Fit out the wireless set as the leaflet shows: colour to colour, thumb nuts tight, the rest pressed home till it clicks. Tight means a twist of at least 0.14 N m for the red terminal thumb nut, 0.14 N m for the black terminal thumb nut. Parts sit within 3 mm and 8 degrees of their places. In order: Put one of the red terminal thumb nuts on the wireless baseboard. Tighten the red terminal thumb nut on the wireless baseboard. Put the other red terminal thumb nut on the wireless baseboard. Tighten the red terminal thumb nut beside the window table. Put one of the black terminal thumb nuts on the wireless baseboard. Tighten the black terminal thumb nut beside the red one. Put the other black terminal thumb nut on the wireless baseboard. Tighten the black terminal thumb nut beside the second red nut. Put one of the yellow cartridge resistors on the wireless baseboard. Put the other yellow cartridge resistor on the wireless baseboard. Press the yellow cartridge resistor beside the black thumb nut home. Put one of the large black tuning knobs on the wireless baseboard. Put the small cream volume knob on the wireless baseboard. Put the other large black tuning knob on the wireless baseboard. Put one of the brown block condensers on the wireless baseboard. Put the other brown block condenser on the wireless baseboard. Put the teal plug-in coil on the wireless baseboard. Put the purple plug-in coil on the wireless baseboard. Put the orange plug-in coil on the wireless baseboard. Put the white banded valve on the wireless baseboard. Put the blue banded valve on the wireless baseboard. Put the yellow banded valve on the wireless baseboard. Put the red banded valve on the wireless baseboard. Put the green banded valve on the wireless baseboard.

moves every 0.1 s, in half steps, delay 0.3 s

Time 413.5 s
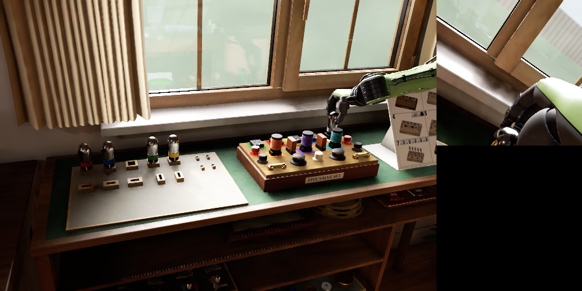C525 R602608547493593536484464592032t515523624i524571625m506571625r490543556e679564531

R500508500500500500500
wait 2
R500502500
R500498500502500499500
R500496500
hold
R499496498
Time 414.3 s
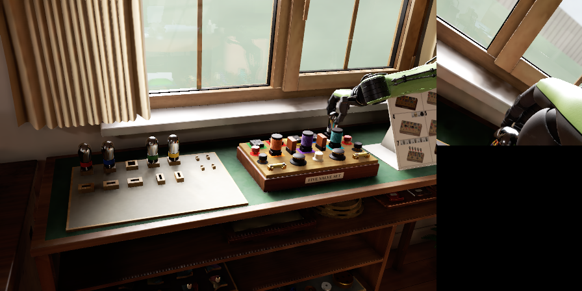C525 R602609547493593536484464592032t515524624i524571625m506571625r490543556e679564531

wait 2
Rt501513497i499493498m500493498
Rt500501500i500500501m500499500
Rt500499500i500502500m500501500
R499494498t500498500i500503500m500503500
R500482493502500499500t500497500i500503500m500504500
R506468487504500500500t500494500i500505500m500505500r500499502
R518464484507500500500t500495500i500503500m500503500r500498506
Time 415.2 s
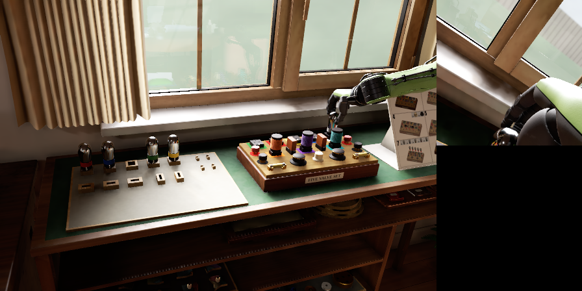C525 R602608547493593536484464592035t515522625i524572626m506573626r490543556e679563531

R528468485509500499500r500497507
R520480490506500499500r500498506
Rr500499504
R500500500
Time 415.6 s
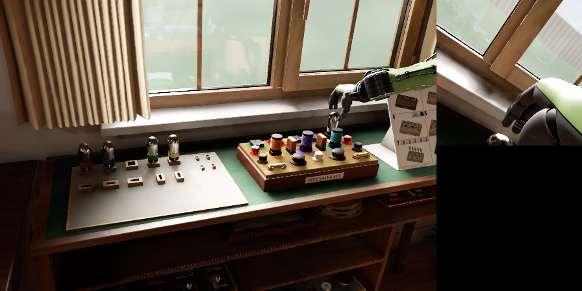C525 R603603545493592539484460590045t515517625i524577626m506578626r490542558e679561533

hold
Rr500500501
B503500500
B508500500
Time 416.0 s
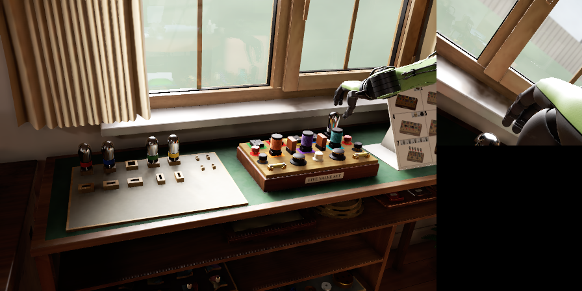C525 R606600543493591541483458589046t515516624i524577626m506578626r490540565e679560534

B514500500
B520500499
B526500499
B532500499
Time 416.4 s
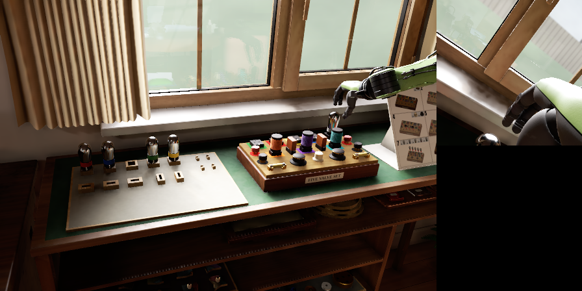C525 R605600543493591541484458589046t515516624i524577626m506578626r490540566e678560534

B537500499
B542500498
B547500498
B551500498
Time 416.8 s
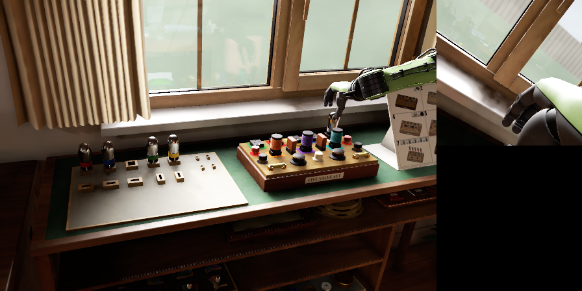C525 R594600540494591541484458589046t515516624i524577626m506578626r490540566e668560530

B555500498
B559500498
B563500498
B565500498
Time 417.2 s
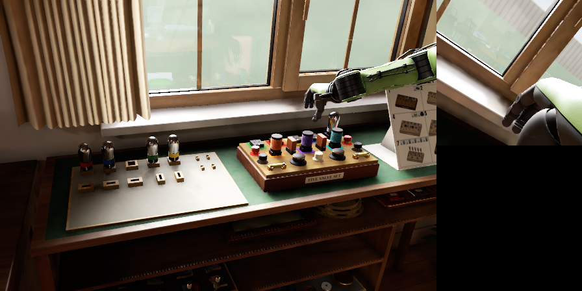C525 R576600533494591541484458589046t515516624i524577626m506578626r490540566e649560523

B568500498
B570500498
B572500497
B573500497
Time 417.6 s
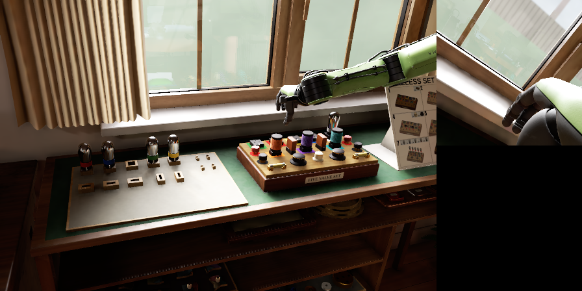C525 R551600525494591541485458590046t515516624i524577626m506578626r490540566e624560515

B573500498
B573500498
B573500497
B572500497
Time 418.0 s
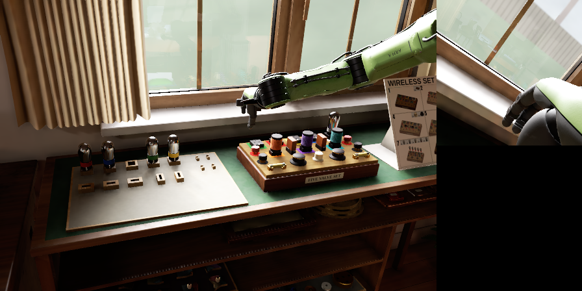C525 R522600516494591541485458590046t515516624i524577626m506578626r490540566e595560505

B571500498
B569500498
B567500498
B564500498
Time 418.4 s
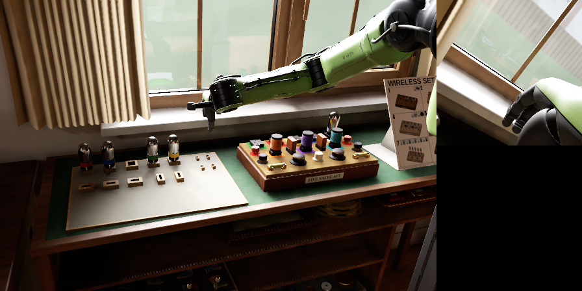C525 R492600506495591542486458590046t515516624i524577626m506578626r490540566e566560495

B561500498
B558499498
B554499498
B549500500
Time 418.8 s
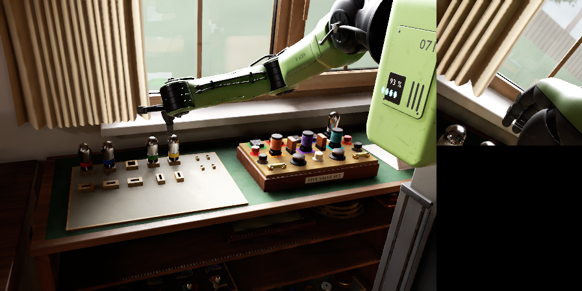C525 R465600498495591542486458590046t515516624i524577626m506578626r490540566e538560486

B545500501
B540500499
B534500498
B529500499
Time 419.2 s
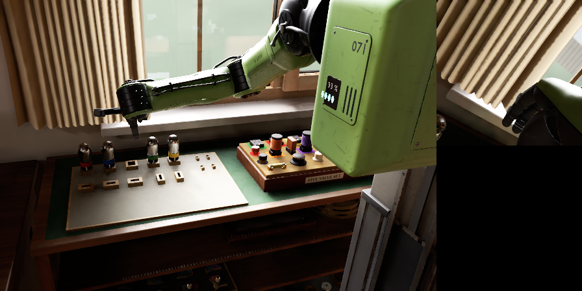C525 R443600491495591542487458590046t515516624i524577626m506578626r490540566e516560479

B524500499
B518500500
B512500500
hold
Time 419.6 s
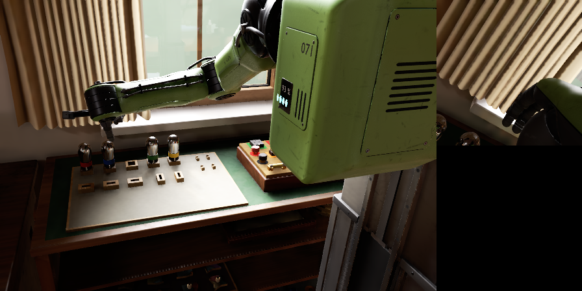C525 R428600487495591542487458590046t515516624i524577626m506578626r490540566e502560475

hold
hold
hold
hold
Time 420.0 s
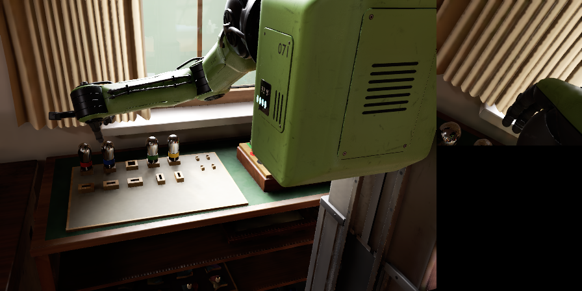C525 R423600485496591542487458590046t515516624i524577626m506578626r490540566e497560473

hold
hold
R501500502i500501500
R497502514503500501500
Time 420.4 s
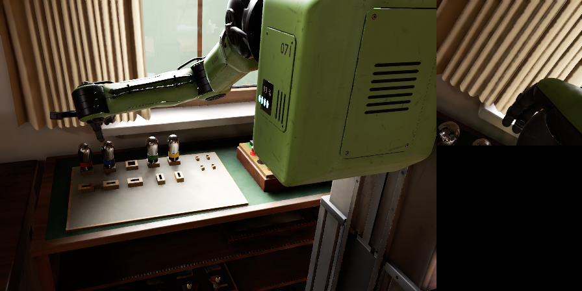C525 R423600486495591542487458590046t515516624i524577626m506578626r490540566e497560473

R495510528503498501500
R493528539502496499500
R494542545500496500500
R495542535498496501500
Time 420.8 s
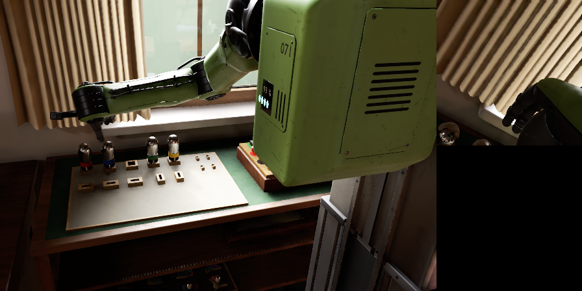C525 R423600487495591542487458590047t515516624i524578626m506578626r490540566e497559473

R496534519496496501500
R498518508
hold
hold
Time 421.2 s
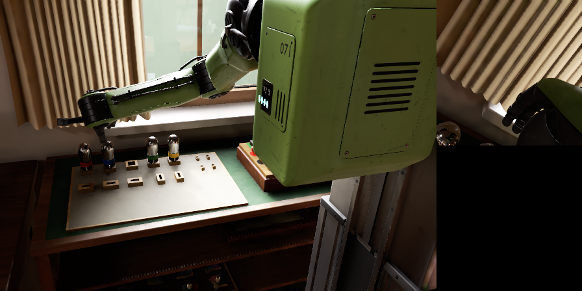C525 R422608495494591542485458589047t515516624i524578626m506578626r490540566e498559474

hold
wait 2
R499512503498498501500
R500524510496498501500
R498534516496500501500
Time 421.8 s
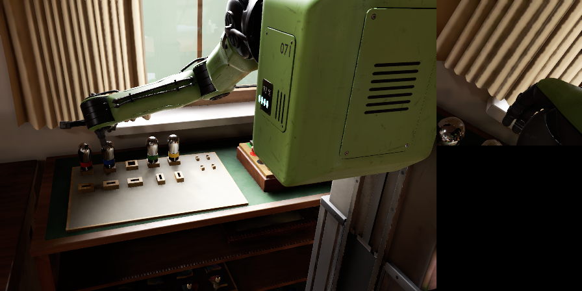C525 R422610497494591541484459590047t515516624i524578626m506578626r490540566e499560474

R497538517493500500500t500505500i500495500m500495500
R496532512t500511500i500489500m500494500
R498520508496498501500t500507500i500494500m500494500
R499510503t500504500i500494500m500494500
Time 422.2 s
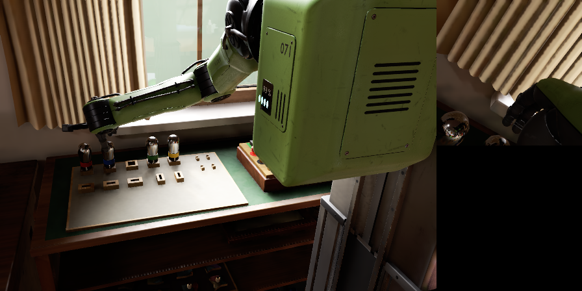C525 R421615499493592538483461591047t515516624i524578626m506578626r490540566e499561473

Rt501502499i500496499m500497499
Rt501508498i499494498m500495498r500500498
Rt502515497i499492498m500494497r500500497
Rm500494498
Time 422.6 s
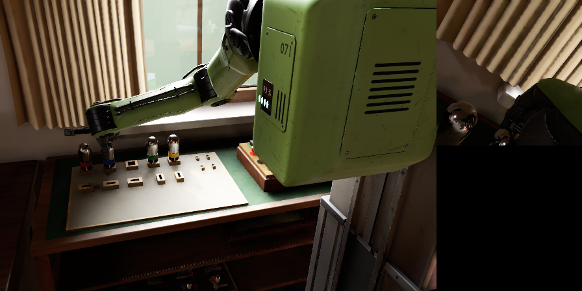C525 R421620500493593536483464592035t515522625i524572626m506573626r490540566e500563472

Rt502515497m500494498r500500497
Rr500500497
hold
R501498502r500500497
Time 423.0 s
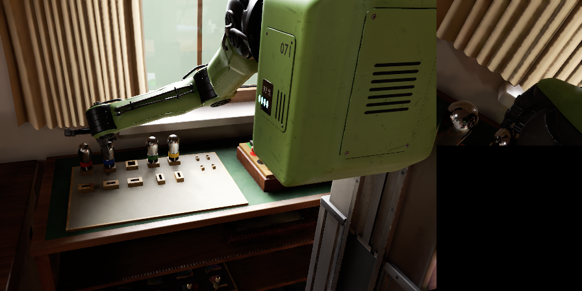C525 R421620500493593535483464592033t515523624i524570625m506571625r490540563e500563472

R501490502503500501500
R501480502504502499500m500493498r500501497
R500472500506502498500
R499464498507502500500
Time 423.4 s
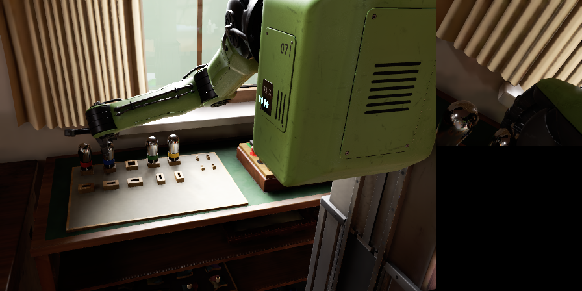C525 R421620500493593535483464592033t515523624i524570626m506572625r490540560e500563472

R499452498510502500500t501514497r500501499
R499438498513504498500
R499424498515506497500
R498418497515508497500r500501499
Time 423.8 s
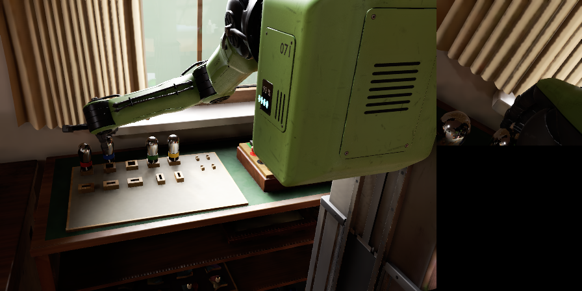C525 R421614500494592539484460590033t515523624i524570626m506571625r490541557e499561473

R498428497512508497500
R501446497509506499500
R502472499504502499500
R500490500502500499500
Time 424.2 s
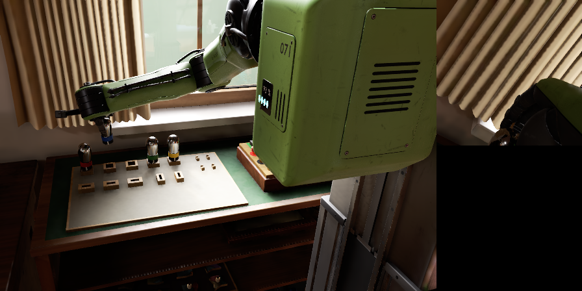C525 R420599500497587549487451586033t515523624i524570626m506571625r490542556e496555476

hold
hold
hold
B497500500
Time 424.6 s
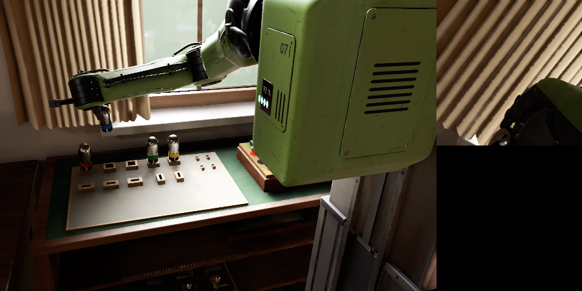C525 R420592500499585552488448585033t515523624i524570626m506571625r490543556e494552476

B491500500
B485500500
B478500500
B472500500
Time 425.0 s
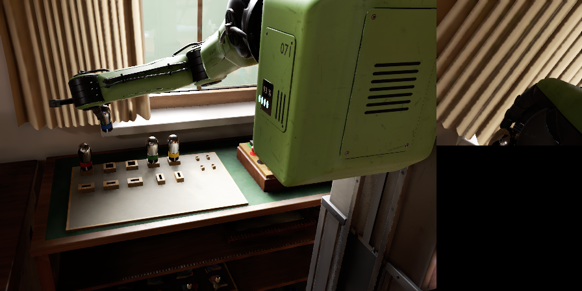C525 R421592500499585552488448585033t515523624i524570626m506571625r490543556e494552477

B466500500
B461500500
B456500500
B451500500
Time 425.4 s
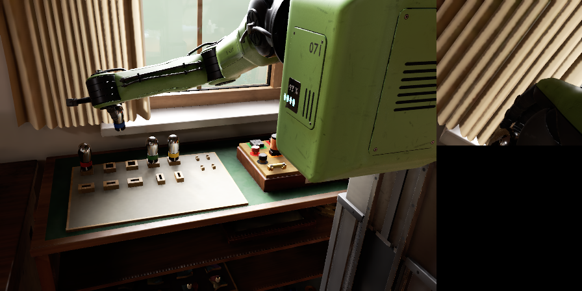C525 R431592503499585552488448585033t515523624i524570626m506571625r490543556e503552479

B446500500
B442500500
B439500500
B435500500
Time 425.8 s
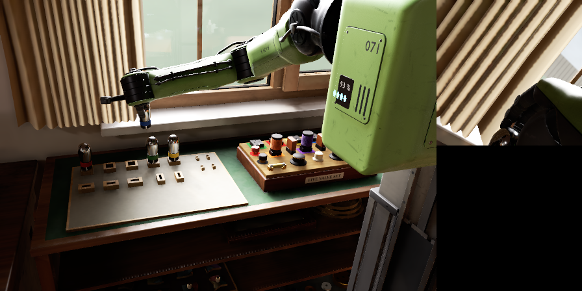C525 R450592509499585552488448585033t515523624i524570626m506571625r490543556e521552485

B433500500
B430500500
B429500500
B428500500
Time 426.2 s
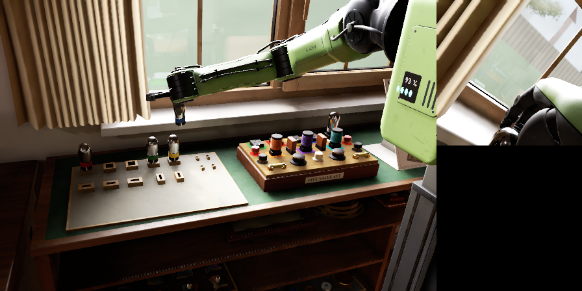C525 R476592518499585552488448585033t515523624i524570626m506571625r490543556e547552493

B427500500
B427500500
B428500500
B429500500
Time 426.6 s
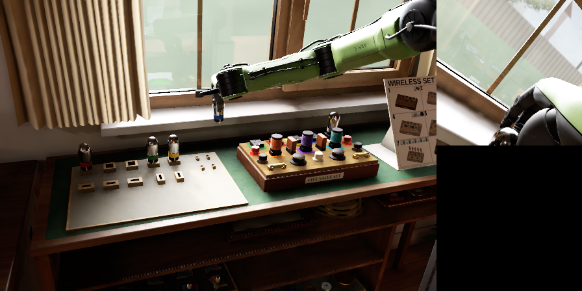C525 R506592527499585552488448585033t515523624i524570626m506571625r490543556e576552502

B431500500
B434500500
B436500500
B439500500
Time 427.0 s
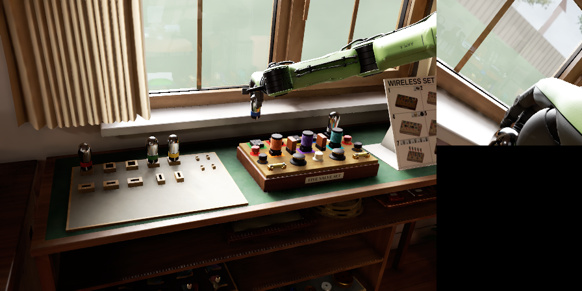C525 R536592537499585552488448585033t515523624i524570626m506571625r490543556e606552512

B443500500
Ri498491498m500494499 B447500500
B452500500
R499500498 B457500500
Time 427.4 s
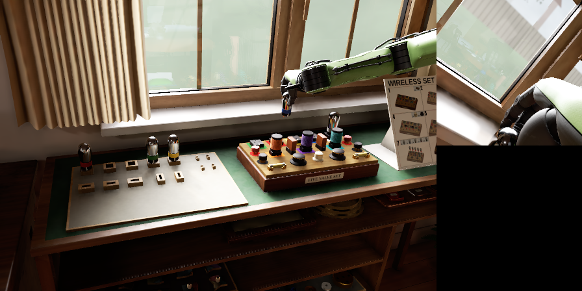C525 R563592545499585552488448585033t515523624i524570626m506571625r490543556e633552520

B462500500
B467500500
B474500500
B480500500
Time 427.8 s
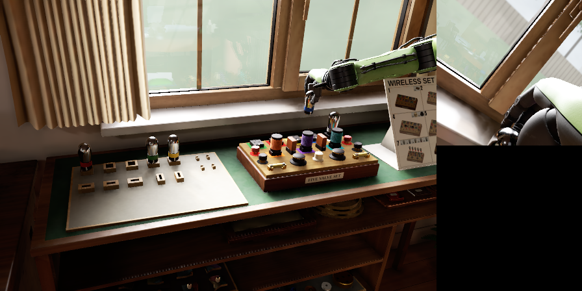C525 R582592551499585552488448585033t515523624i524570626m506571626r490543556e654552527

B486500500
B492500500
hold
hold
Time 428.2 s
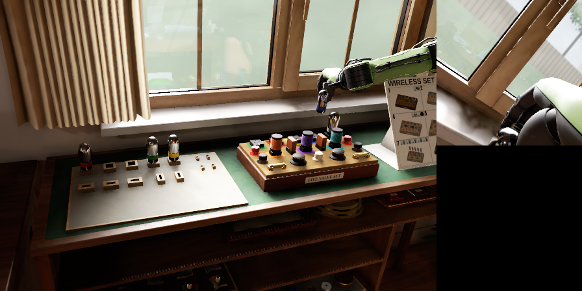C525 R593592554499585552488448585033t515523624i524570626m506571626r490543556e665552530

hold
hold
hold
R493500490497498502500
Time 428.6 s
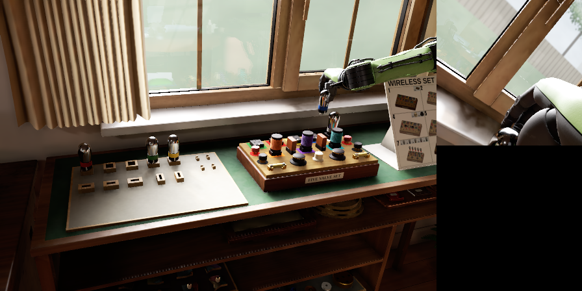C525 R594592554499585552488448585033t515523624i524570626m506571626r490543556e667552531

R484502477492496503500
R473508460486494505500
R466518450480492506500
R470538455479494505500
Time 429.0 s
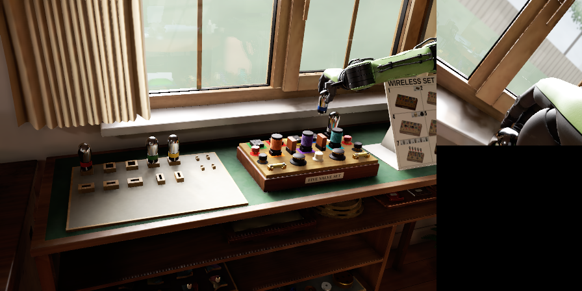C525 R593592553498586551488449585033t515523624i524570626m506571626r490543556e667552531

R477552467479496502500
R488548482486498500500
R494534492491498501500
R501518497
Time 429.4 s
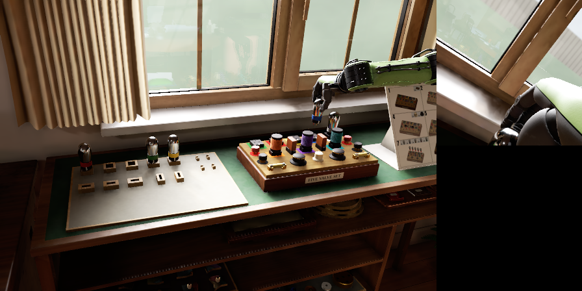C525 R586598544493592538485462591033t515523624i524570626m506571626r490543556e665560526

hold
hold
hold
R498500501499502498500
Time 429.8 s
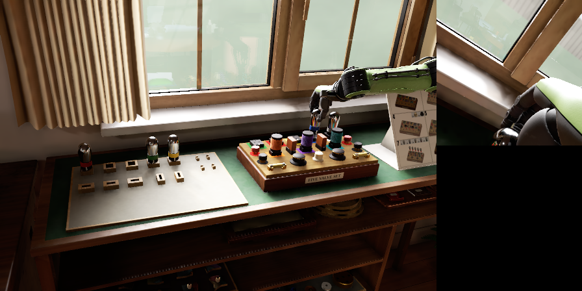C525 R585605542492594532485467593033t515523624i524570626m506571626r490543556e665565523

R498502501497504495500
R498506501
R501506502
R501508502
R501510502
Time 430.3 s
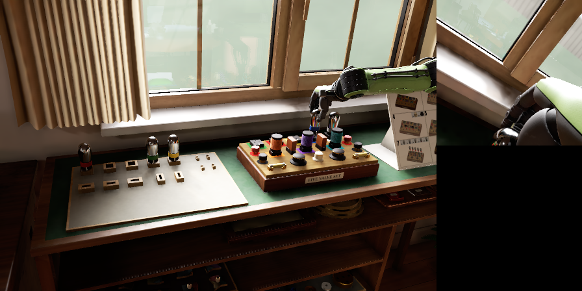C525 R585605542494595532485468594033t515523624i524570626m506571626r490543556e664565522

R501510502
R500504500500500500500
hold
hold
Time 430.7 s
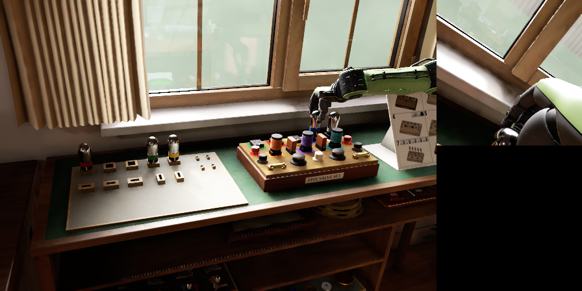C525 R585606542495595531485469594033t515523624i524570625m506571626r490543556e664566521

R500498500
hold
R500502500t501521494i499488497m500491497
R500506500t502525493i499487497m500489496
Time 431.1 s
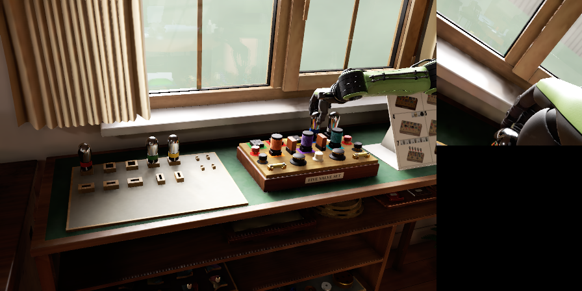C525 R585607542495595531485469594033t515523624i524570625m506571626r490543556e664566521

R500508500498500501500t502527492i498485496m500487496
R500508500
R500508500
R501510502499500498500
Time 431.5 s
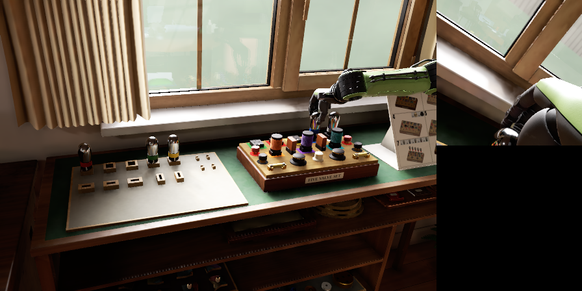C525 R585608542495595531485469594032t514523624i524570625m506571626r490543556e664566521

hold
hold
R501504502
R501498502
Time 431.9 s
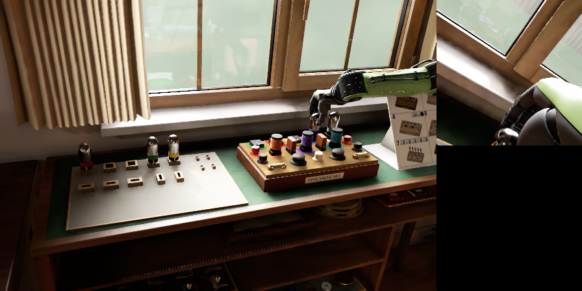C525 R585608542494595530485470594032t514523624i524569625m506571625r490543556e664567521

R501496502502500499500
R500496500
hold
hold
Rt502514497i499493498m500494498
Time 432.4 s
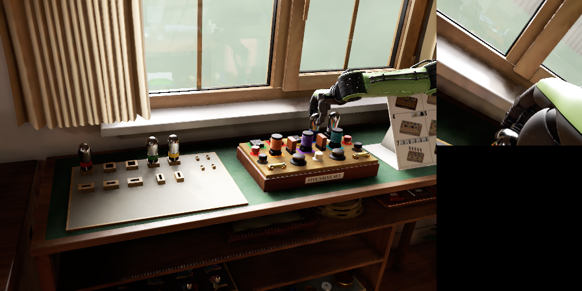C525 R585608542495595530485469594032t514522624i524569625m506570625r490543556e664566521

Rt500501500i500501500m500500501
Rt500499500i500502500m500502500
R502494499t500498500i500503500m500503500
R501486494t500497499i500504500m500504499
R503476491503502501500t500495500i500506500m500506500r500499502
R513466487506500501500r500499505
R525464483508500502500t501498500r500499506
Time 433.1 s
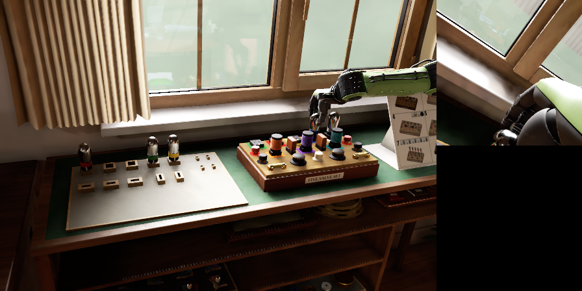C525 R585607542495595531485469594037t514519625i524571625m506572626r490543556e664566521

R538476484510500500500t501500500r500499506
R543490488509500499500r500499505
R529498493506500498500t500501500r500499504
hold
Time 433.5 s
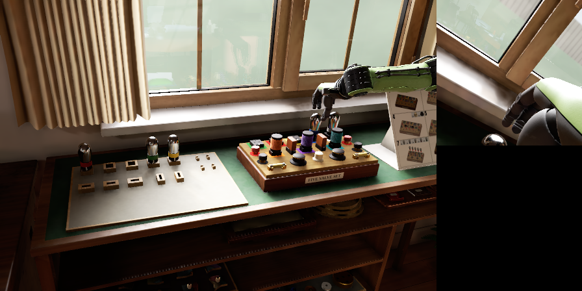C525 R588601540494594535486465593047t514515625i524577625m506578626r490542560e665564523

hold
hold
hold
B504500500
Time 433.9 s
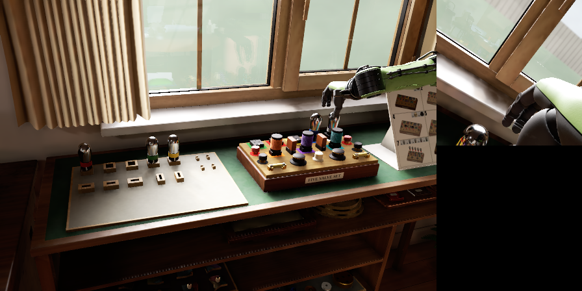C525 R594599538494592539486461591046t515516625i524577625m506578626r490540566e668561526

B511500500
B519500500
B527500500
B535500500
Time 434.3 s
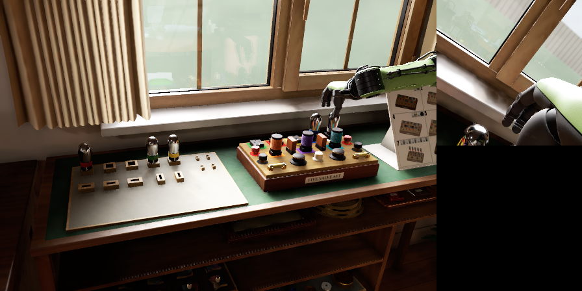C525 R593599538494592539486461591046t515516624i524577625m506578626r490540566e668561526

B542500499
B547500499
B553500499
B558500499
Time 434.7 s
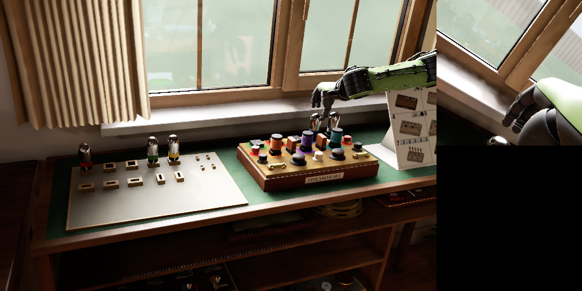C525 R583599535494592539486461591046t515516624i524577625m506578626r490540566e657561523

B563500499
B566500499
B569500499
B570500499
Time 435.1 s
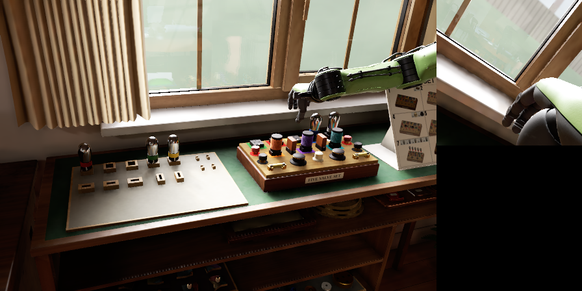C525 R561599528495592539486461591046t515516624i524577625m506578626r490540566e636561516

B571500500
B570500500
B569500499
B567500499
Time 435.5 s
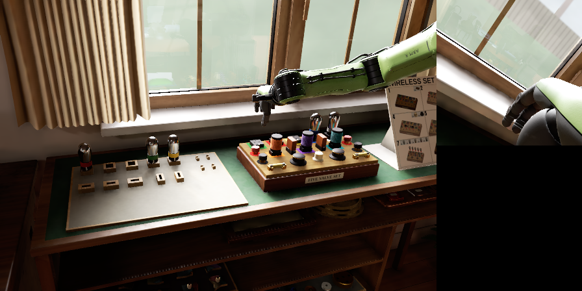C525 R533600520495592539486461591046t515516624i524577625m506578626r490540566e607561507

B565500499
B561500499
B556500499
B550500500
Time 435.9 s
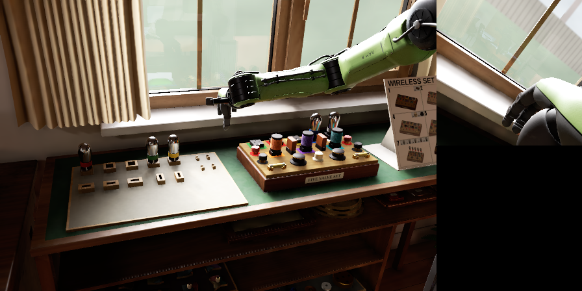C525 R504600511495592539486461591046t515516624i524577625m506578626r490540566e578561498

B544500500
B538500500
B531500499
B523500499
